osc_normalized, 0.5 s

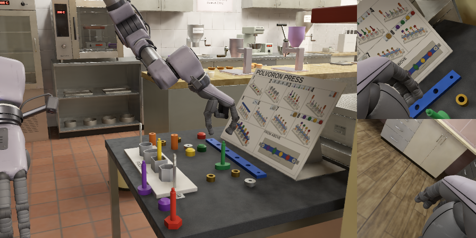R 620 60 124, 0 0 -100, 100 0 0, 96, tips 15 -12 123, 26 105 124, 5 106 125, -16 106 122, -40 102 103. L 315 571 120, 0 0 -100, -15 -99 0, 38, tips 15 -20 124, 23 -74 126, 5 -73 125, -11 -40 66, -27 -38 59. Base. Camera 1143 117 397, -90 35 -25, 37 93 0

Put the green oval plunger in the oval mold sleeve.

[0.000, 0.000, 0.000, 0.000, 0.000, 0.000, -1.00, 0.000, 0.000, 0.000, 0.000, 0.000, 0.000, 0.000, 0.000, 0.000, 0.000, 0.000, 0.000, 0.000, 0.000, 0.000, 0.003, 0.047, -0.057, -0.004, 0.004, -0.018, 0.20, 0.000, 0.000, 0.000, 0.000, 0.000, 0.000, 0.000, 0.000, 0.000, 0.000, 0.000, 0.000, 0.000, 0.000, 0.000, 0.000, 0.000, 0.000]
